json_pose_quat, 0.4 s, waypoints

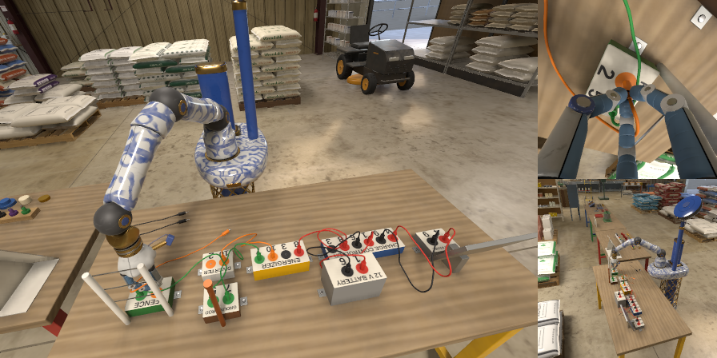R 616 -208 87, 5 1 -100, 100 2 5, 3, tips 0 -9 147, 11 6 148, -8 3 147. Base. Camera 1035 107 714, -80 8 -60, 14 99 -6
{"arm": {"position": [0.616, -0.208, 0.087], "rotation": [0.017, 0.700, 0.714, 0.020], "gripper": 0.003, "thumb": [0.000, -0.009, 0.147], "index": [0.011, 0.006, 0.148], "middle": [-0.008, 0.003, 0.147]}, "base": [0.000, 0.000, 0.000]}

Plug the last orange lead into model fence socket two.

{"arm": {"position": [0.615, -0.207, 0.069], "rotation": [0.016, 0.700, 0.714, 0.020], "gripper": 0.000, "thumb": [0.000, -0.002, 0.144], "index": [0.001, 0.000, 0.143], "middle": [0.003, -0.002, 0.142]}}
